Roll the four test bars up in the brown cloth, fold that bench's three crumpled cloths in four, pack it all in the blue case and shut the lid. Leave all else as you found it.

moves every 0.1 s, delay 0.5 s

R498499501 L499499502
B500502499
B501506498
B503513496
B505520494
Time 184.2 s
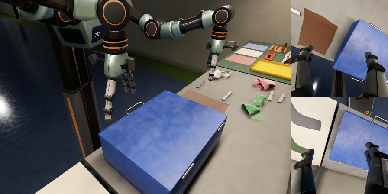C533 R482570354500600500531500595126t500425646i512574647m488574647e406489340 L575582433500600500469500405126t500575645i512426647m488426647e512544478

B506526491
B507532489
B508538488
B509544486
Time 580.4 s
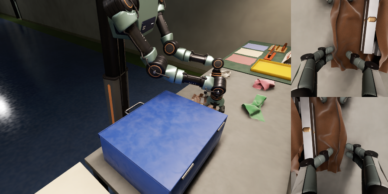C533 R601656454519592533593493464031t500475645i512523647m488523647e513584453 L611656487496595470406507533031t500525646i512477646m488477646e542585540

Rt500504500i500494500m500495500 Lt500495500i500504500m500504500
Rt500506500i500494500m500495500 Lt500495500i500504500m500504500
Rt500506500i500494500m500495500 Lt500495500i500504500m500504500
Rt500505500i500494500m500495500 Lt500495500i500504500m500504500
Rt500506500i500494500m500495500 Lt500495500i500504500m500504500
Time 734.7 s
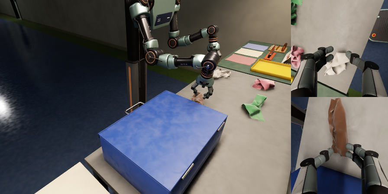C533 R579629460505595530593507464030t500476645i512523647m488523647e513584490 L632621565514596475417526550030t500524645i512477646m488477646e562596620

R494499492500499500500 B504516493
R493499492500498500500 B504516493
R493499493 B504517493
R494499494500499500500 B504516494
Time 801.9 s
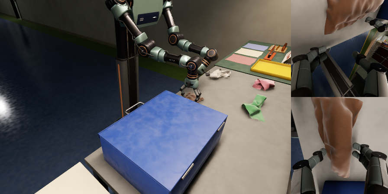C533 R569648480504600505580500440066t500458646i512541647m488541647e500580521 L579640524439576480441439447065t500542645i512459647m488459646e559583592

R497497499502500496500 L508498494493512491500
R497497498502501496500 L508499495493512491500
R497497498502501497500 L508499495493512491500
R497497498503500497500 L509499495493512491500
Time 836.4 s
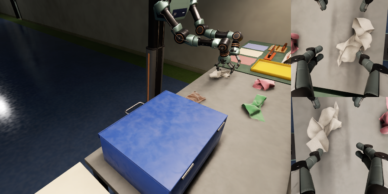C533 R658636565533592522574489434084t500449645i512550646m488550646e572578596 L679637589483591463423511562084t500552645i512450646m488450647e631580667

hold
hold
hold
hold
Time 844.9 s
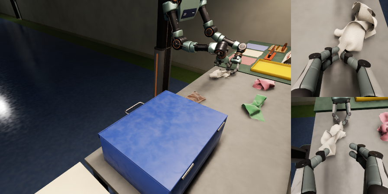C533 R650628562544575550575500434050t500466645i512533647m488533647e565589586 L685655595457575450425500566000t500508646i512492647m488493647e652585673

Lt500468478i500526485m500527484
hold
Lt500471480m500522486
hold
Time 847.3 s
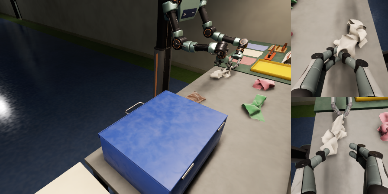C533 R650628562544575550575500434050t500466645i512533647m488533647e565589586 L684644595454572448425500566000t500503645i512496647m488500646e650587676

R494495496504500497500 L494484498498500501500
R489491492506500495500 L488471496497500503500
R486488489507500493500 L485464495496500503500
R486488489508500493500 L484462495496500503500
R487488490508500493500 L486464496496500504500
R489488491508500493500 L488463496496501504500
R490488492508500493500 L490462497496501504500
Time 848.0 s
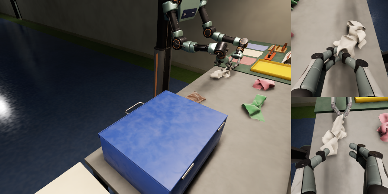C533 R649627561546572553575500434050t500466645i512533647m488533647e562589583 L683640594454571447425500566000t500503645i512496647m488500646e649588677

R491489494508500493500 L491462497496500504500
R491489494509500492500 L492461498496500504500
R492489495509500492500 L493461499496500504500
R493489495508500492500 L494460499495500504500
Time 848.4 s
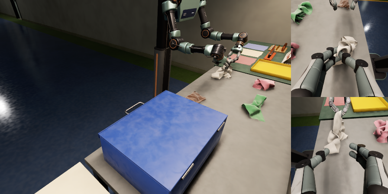C533 R644622556552560560575500434050t500466645i512533647m488533647e555588577 L677624592451565443424500566000t500503645i512496647m488500646e645589677

R493489496508500493500 L495461499495500504500
R493489496508500493500 L495460499495500504500
R493490496508500493500 L495461499496500504500
R494491497508500493500 L495461500496500504500
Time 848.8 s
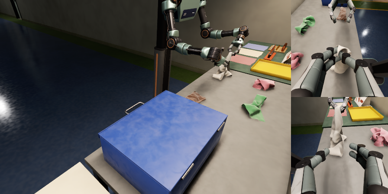C533 R640617553558547567575500434050t500466645i512533647m488533647e551587572 L673608590447560440425500566000t500503645i512496647m488500646e645589677

R496492499507500494500 L496461500496501504500
R498493500505500495500 L498461501496501503500
R499494501505500495500 L500460501497500503500
R500494501505500495500 L500460501497500503500
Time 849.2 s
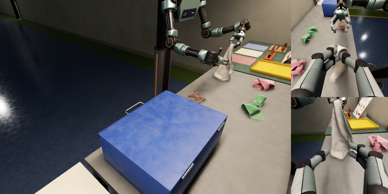C533 R638613551562533571575500434050t500466645i512533647m488533647e549586569 L671592589445553436424500566000t500503645i512496647m488500646e647588676

R500495501505500496500 L500460501496500503500
R500495501505500496500 L499461501496500503500
R499495502505500496500 L499460502497500503500
R499494502505500495500 L499460502497500503500
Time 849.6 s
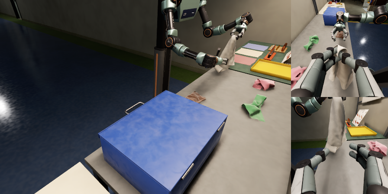C533 R636610550564520574575500434050t500466645i512533647m488533647e549585568 L670576589442547434425500566000t500502645i512496647m488500646e652585674

R499495501504500496500 L500462502497500503500
R499496501503500497500 L500476501
L499490501
hold
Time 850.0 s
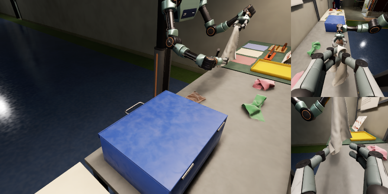C533 R637608550565511575575500434050t500466645i512533647m488533647e550585568 L670559589440542431425500566000t500502645i512496647m488500646e658581671

L499499501499500500500
hold
hold
hold
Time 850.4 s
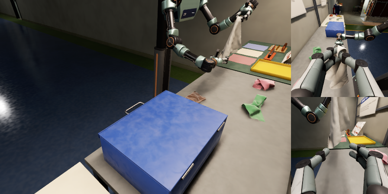C533 R636606550566503575575500434050t500466645i512533647m488533647e551584568 L670547589439538430425500566000t500502644i512496647m488500646e661578669

hold
hold
hold
hold
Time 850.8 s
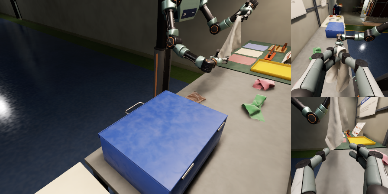C533 R636606550566503575575500434050t500466645i512533647m488533647e551584568 L670547589439538430425500566000t500502644i512496647m488500646e661578670

hold
hold
hold
hold
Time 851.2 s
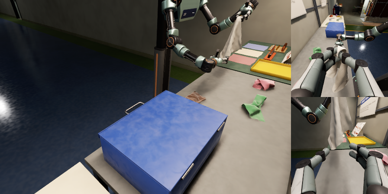C533 R636606550566503575575500434050t500466645i512533647m488533647e551584568 L670547589439538430425500566000t500502644i512496647m488500646e661578670

hold
hold
hold
hold
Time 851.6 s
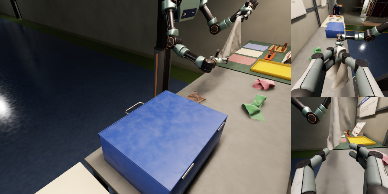C533 R636606550566503575575500434050t500466645i512533647m488533647e551584568 L670547589439538430425500566000t500502644i512496647m488500646e661578670

hold
hold
hold
hold
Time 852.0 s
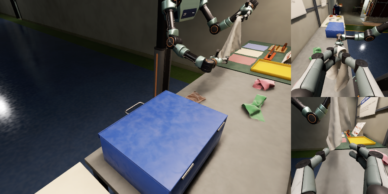C533 R636606550566503575575500434050t500466645i512533647m488533647e551584568 L670547589439538430425500566000t500502644i512496647m488500646e661578670

hold
hold
hold
hold
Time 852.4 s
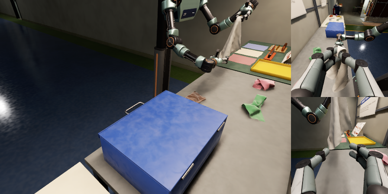C533 R636606550566503575575500434050t500466645i512533647m488533647e551584568 L670547589439538430425500566000t500502644i512496647m488500646e661578670

hold
hold
hold
hold
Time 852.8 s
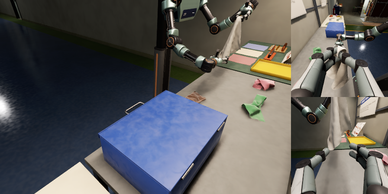C533 R636606550566503575575500434050t500466645i512533647m488533647e551584568 L670547589439538430425500566000t500502644i512496647m488500646e661578670

hold
hold
hold
hold
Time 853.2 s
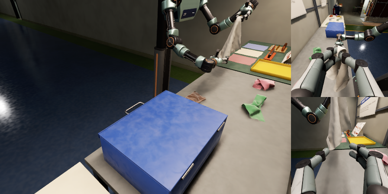C533 R636606550566503575575500434050t500466645i512533647m488533647e551584568 L670547589439538430425500566000t500502644i512496647m488500646e661578670

hold
hold
hold
hold
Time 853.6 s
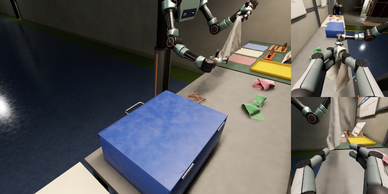C533 R636606550566503575575500434050t500466645i512533647m488533647e551584568 L670547589439538430425500566000t500502644i512496647m488500646e661578670

hold
hold
hold
hold
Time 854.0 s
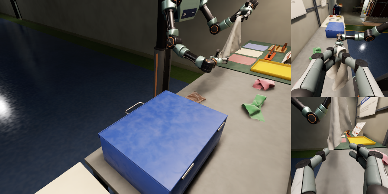C533 R636606550566503575575500434050t500466645i512533647m488533647e551584568 L670547589439538430425500566000t500502644i512496647m488500646e661578670

hold
hold
hold
hold
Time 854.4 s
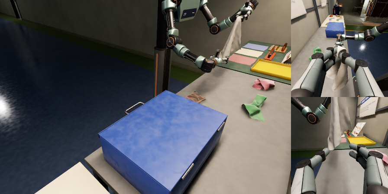C533 R636606550566503575575500434050t500466645i512533647m488533647e551584568 L670547589439538430425500566000t500502644i512496647m488500646e661578670

R500500502 L500501502497503496500
R501501502 L501503503494505491500
R501501503 L501503503493506489500
R501501503 L501503503494506489500
R500501502 L501503503494506489500
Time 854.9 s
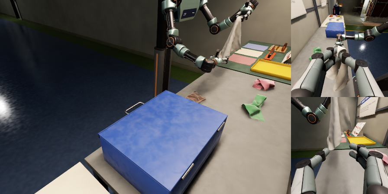C533 R636606550566503575575500434050t500466645i512533647m488533647e551584568 L670547589439538430425500566000t500502644i512496647m488500646e661578670

R500501502 L500503503493506489500
R500501502 L500503503493506489500
R500501502 L501503503494506489500
R500501502 L501503502494506489500
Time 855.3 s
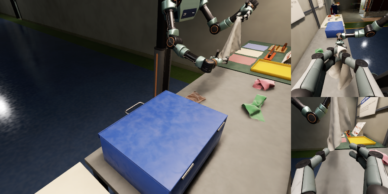C533 R637607551566503575575500434050t500466645i512533647m488533647e551584568 L671549589439540432430514570000t500502644i512497646m488500646e662577669

R500501502 L501503502493506489500
R501501502 L500503503493506488500
R501501502 L500504504493506488500
R500501503 L501504503494506489500m500521487
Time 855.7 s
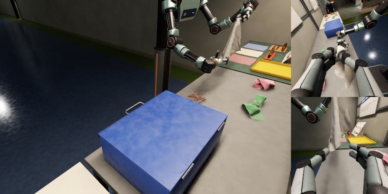C533 R637608551566503575575500434050t500466645i512533647m488533647e552584568 L671550590440543433440531574000t500502644i512497647m488500646e662577669

R500501503 L501503503494506489500
R500501503 L501503503493506489500
R500501502 L501503503493506489500
R500501502 L501503503493506489500t500474482
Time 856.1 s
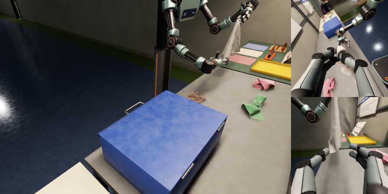C533 R638609552566503575575500434050t500466645i512533647m488533647e552584568 L672552591442547434454547575000t500501644i512496647m488500645e661578669

R501501502 L500503503494506489500
R501501502 L500504503494506489500
R500501502 L500503502493506489500
R500501503 L500503503493506489500
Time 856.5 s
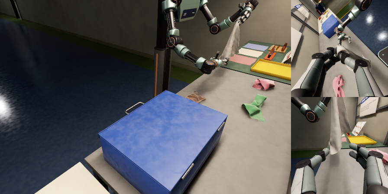C533 R638610552566503575575500434050t500466645i512533647m488533647e553585569 L672554592444550434469561573000t500501644i512496647m488501645e661578670

L501503504493506489500
R500501503 L501503503494506489500
R500501502 L501503502494506489500
R501501502 L500503502493506489500
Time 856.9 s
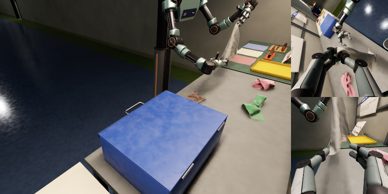C533 R638611552566503575575500434050t500466645i512533647m488533647e553585569 L673556592446553435486571569000t500500643i512496647m488501645e661579670

R501501501 L500504503493506489500
R500501502 L501504503494506489500
R500501503 L501503503494506488500
R500501503 L500503503493506488500t500476483
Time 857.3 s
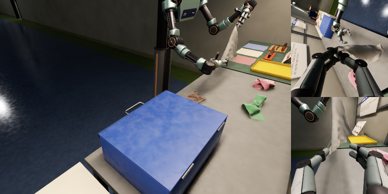C533 R639612553566503575575500434050t500466645i512533647m488533647e554585569 L674558593449555434504578563000t500500643i512496648m488501645e660579671

R500501502 L500503503493506489500
R500501502 L501504503493506489500
R500501502 L501503503494506490500
L500502503496504493500
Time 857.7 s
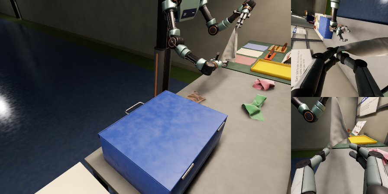C533 R639612554566503575575500434050t500466645i512533647m488533647e554585569 L674560593452557433522581554000t500499643i512496648m488501645e659580672

Li500526484
L499499501
hold
hold
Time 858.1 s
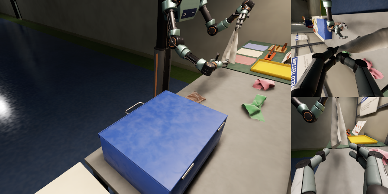C533 R640613554566503575575500434050t500466645i512533647m488533647e555585570 L675562594456558432540581543000t500499643i512495648m488501645e658582674

hold
hold
hold
hold
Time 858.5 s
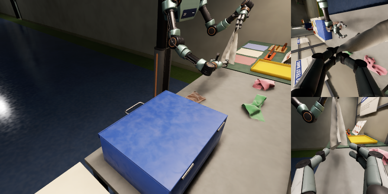C533 R640614554566503575575500434050t500466645i512533647m488533647e555585570 L675562595456558431544580540000t500499643i512495648m488501645e658582674

hold
hold
hold
hold
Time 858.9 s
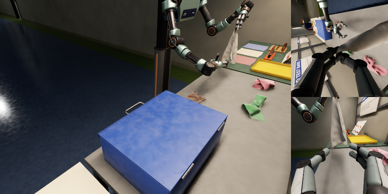C533 R640614554566503575575500434050t500466645i512533647m488533647e555585570 L675562595456558431544580540000t500499643i512495648m488501645e658582674

hold
hold
hold
hold
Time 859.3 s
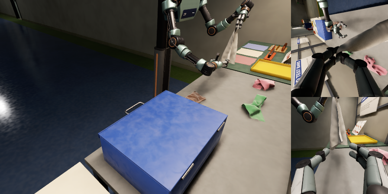C533 R640614554566503575575500434050t500466645i512533647m488533647e555585570 L675562594456558431544580540000t500499643i512495648m488501645e658582674

hold
hold
hold
hold
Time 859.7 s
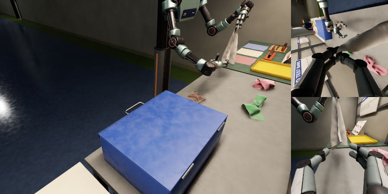C533 R640614554566503575575500434050t500466645i512533647m488533647e555585570 L675562594456558431544580540000t500499643i512495648m488501645e658582674

hold
hold
hold
hold
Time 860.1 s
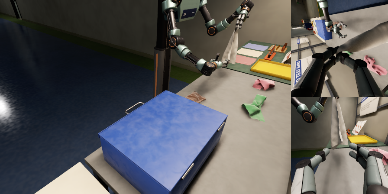C533 R640614554566503575575500434050t500466645i512533647m488533647e555585570 L675562594456558431544580540000t500499643i512495648m488501645e658582674

hold
hold
hold
hold
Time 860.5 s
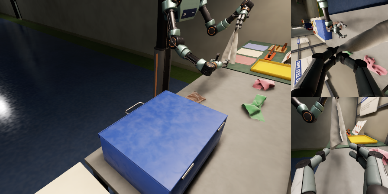C533 R640614554566503575575500434050t500466645i512533647m488533647e555585570 L675562594456558431544580540000t500499643i512495648m488501645e658582674

hold
hold
hold
hold
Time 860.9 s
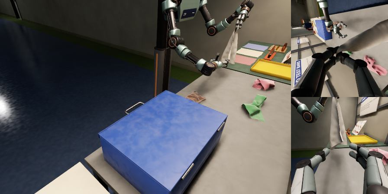C533 R640614554566503575575500434050t500466645i512533647m488533647e555585570 L675562594456558431544580540000t500499643i512495648m488501645e658582674

hold
hold
hold
hold
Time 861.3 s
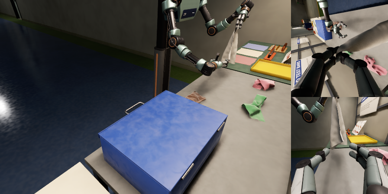C533 R640614554566503575575500434050t500466645i512533647m488533647e555585570 L675562594456558431544580540000t500499643i512495648m488501645e658582674

hold
R517505504
R532511506
R532509507
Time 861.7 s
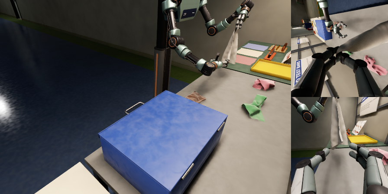C533 R640614554566503575575500434050t500466645i512533647m488533647e555585570 L675562594456558431544580540000t500499643i512495648m488501645e658582674

R521506505
R514504504
R511503503
R512503502
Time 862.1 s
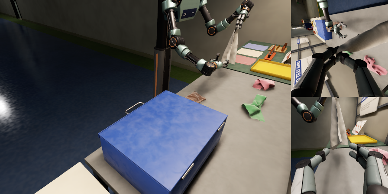C533 R644615555566503575575500434050t500466645i512533647m488533647e562582568 L674562595457558431544580540000t500499643i512495648m488501645e658582674

R512502504e529468484
R507500504e516479491
R501500503e504492497
Re501497500
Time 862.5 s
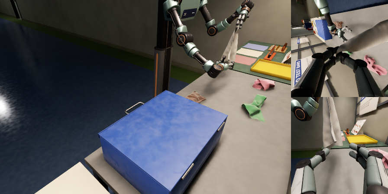C533 R653618556566503575575500434050t500466645i512533647m488533647e572576566 L675562594456558431544580540000t500499643i512495648m488501645e658582674

hold
hold
hold
hold
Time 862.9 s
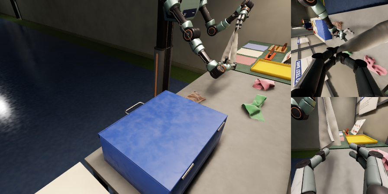C533 R658620557566503575575500434050t500466645i512533647m488533647e580567561 L675562594456558432544580541000t500499643i512495648m488501645e658582674

hold
hold
R498499504501503499500t500503500i500496500m500496500e486520513
R497499508502505497500t500505500i500495500m500495500e474536524
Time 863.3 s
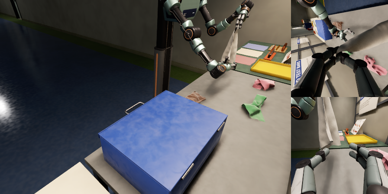C533 R657620557566503575575500434050t500466645i512533647m488533647e580567561 L675562595456558431544580540000t500499643i512495648m488501645e658582674

R494498512503506496500t500501500i500499500m500499500
R495496513504507495500t500508499i500494499m500494499
R495498515505509494500t500502500i500498500m500498500
R495498516506510493500t500509498i500493498m500493498
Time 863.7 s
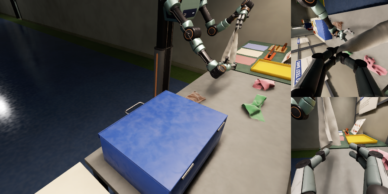C533 R658620557566503575575500434050t500466645i512533647m488533647e578570563 L675562595456558431544580540000t500499643i512495648m488501645e658582674

R494498517506510493500t500499500i500501500m500501500
R495497517506511493500
R494497518506511492500t500496501m500503501
R495498515505509493500
